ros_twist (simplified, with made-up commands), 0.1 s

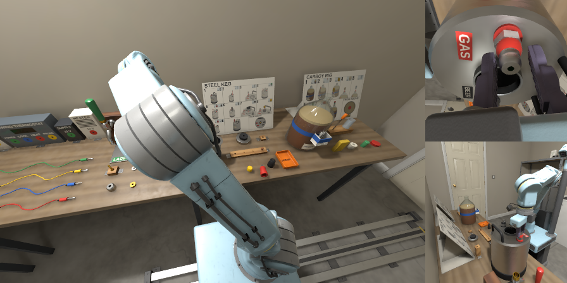R 480 291 268, 0 -1 -100, 97 25 -1, 29. Camera 18 169 632, 67 -13 -73, -19 -98 0

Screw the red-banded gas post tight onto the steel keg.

twist: {linear: {x: 0.016, y: -0.029, z: 0.000}, angular: {x: -0.01, y: 0.00, z: 2.12}}
gripper: {position: 0.029}
